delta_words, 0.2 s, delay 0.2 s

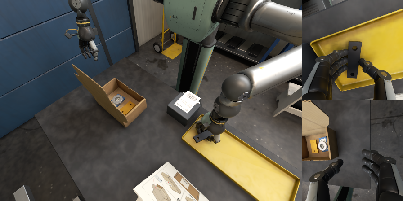R -341 453 617, -5 95 -30, -73 17 66, 47, tips 0 -33 144, 23 31 146, 0 32 147, -23 31 146. L 223 610 232, 0 100 0, 40 0 -92, 26, tips 0 25 145, 23 -19 146, 0 -19 146, -23 -19 146. Base. Camera 632, -4 82 57, 100 5 0

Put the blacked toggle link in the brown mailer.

R near 1 open 1t500500500i500500500m500500500r500500500 L right 1 up 5 tipaway 0 close 16t500479492i500509497m500509497r500509497 B500500500
